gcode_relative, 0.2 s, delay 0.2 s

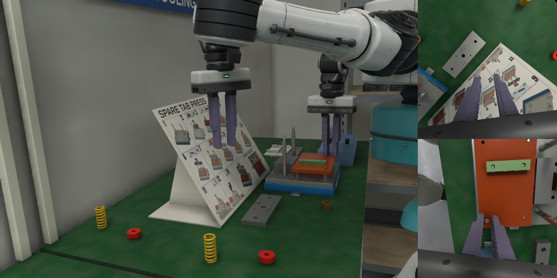R 317 -51 76, 0 0 -100, 97 23 0, 15. L 361 340 178, 0 0 -100, 25 97 0, 26. Base. Camera -244 907 370, 74 -64 -22, -66 -75 -6

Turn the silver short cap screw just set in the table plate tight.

T1 G91 G1 X0.0 Y0.0 Z0.0 A0.0 B0.0 C0.0 S0.0
